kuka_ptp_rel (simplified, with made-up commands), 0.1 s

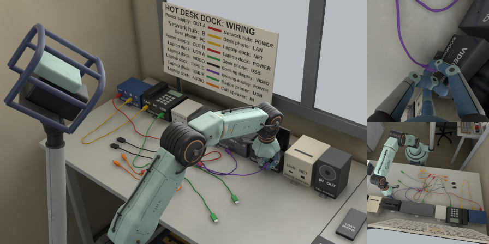R joints 11 27 68 11 65 -10, 622 -79 44, 15 10 -98, 99 -8 14, 19, tips 0 29 102, 12 4 148, -12 4 148. Torso joints 41. Base. Camera -501 -759 1179, 59 56 -58, 65 -76 -7

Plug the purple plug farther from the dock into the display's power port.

PTP_REL {A1 0.02, A2 0.19, A3 -0.42, A4 -0.03, A5 0.22, A6 0.04}
GRIP(16.8)
